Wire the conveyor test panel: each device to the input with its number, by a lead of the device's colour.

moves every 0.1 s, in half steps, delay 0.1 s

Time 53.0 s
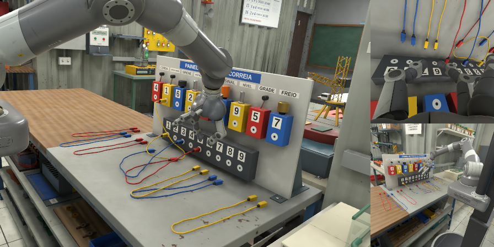C516 R519584497503596528421485559022t500477675i530624658m500522678r470623658e461480408

R480548526467488494500r500501499
R490566535471490493500
R495576538476490494500
R498568533
R500552525496498499500
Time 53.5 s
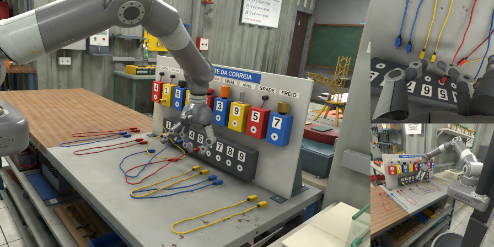C516 R515601505506600503414504552022t500477675i530624657m500522678r470624657e464487430

R501528510500500498500
hold
hold
hold
R500508502500492500500
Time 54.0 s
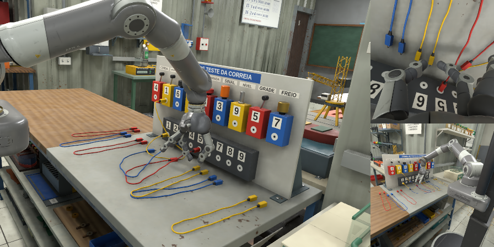C516 R516606507507600502414505552022t500477675i530624657m500522678r470624657e464489433

R500514502500482500500
R502518500500474500500e511520493
R502520500500470500500
R502524500500476500500
R498526500500486500500
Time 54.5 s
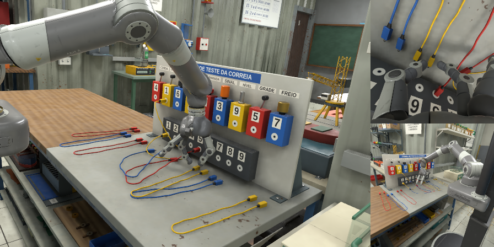C516 R516610507507600503406505535022t500477675i530624657m500522678r470624657e466493431

R498522500500494500500
R500516500t500503500m500496500
R502510500t500504500m500495500
R502510500
R503512497t500504500m500496500
